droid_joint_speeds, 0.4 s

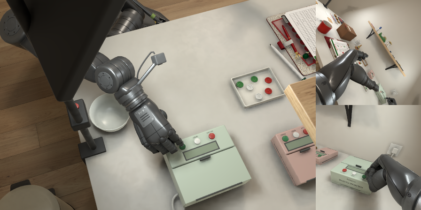R joints -11 61 29 102 -144 39 -122, 504 -597 96, 58 6 -81, 63 -66 41, 0, tips 21 44 80, 17 48 125, 6 44 74, -10 40 66, -22 39 60. L joints 33 27 -10 137 -137 55 -79, 474 78 304, 25 -97 4, -97 -25 4, 96, tips 15 12 123, 21 -106 124, 4 -106 125, -13 -107 122, -28 -104 102. Torso joints 186. Camera 566 -853 822, -19 40 -90, 90 44 1

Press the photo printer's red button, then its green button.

[-0.33, 0.02, 0.72, 0.27, 0.41, 0.37, -0.26, 1.00, 0.000, 0.000, 0.000, 0.000, 0.000, 0.000, 0.000, 0.000, 0.000, 0.000, 0.000, 0.000, 0.000, 0.000, 0.000, 0.00, 0.00, 0.00, 0.00, 0.00, 0.00, 0.00, 0.00, 0.000, 0.000, 0.000, 0.000, 0.000, 0.000, 0.000, 0.000, 0.000, 0.000, 0.000, 0.000, 0.000, 0.000, 0.000, 0.000]
